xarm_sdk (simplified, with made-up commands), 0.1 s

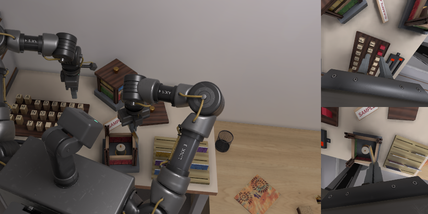R 416 -49 208, 4 1 -100, 74 -67 2, 2. L 490 249 201, 0 0 -100, -90 -43 0, 28. Base. Camera -323 -337 1266, 63 16 -76, 35 -93 10
right.set_servo_cartesian([416.2, -49.5, 208.1, 178.8, -2.1, 48.2])
right.set_gripper_position(14)
left.set_servo_cartesian([490.1, 249.3, 200.7, 179.9, 0.2, -64.2])
left.set_gripper_position(215)
base.move(0.0, 0.0, 0.0)

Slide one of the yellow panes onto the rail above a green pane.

right.set_servo_cartesian([400.4, -8.5, 220.8, 179.2, -2.7, 38.5])
right.set_gripper_position(0)
left.set_servo_cartesian([490.1, 249.4, 200.6, 179.8, 0.2, -64.2])
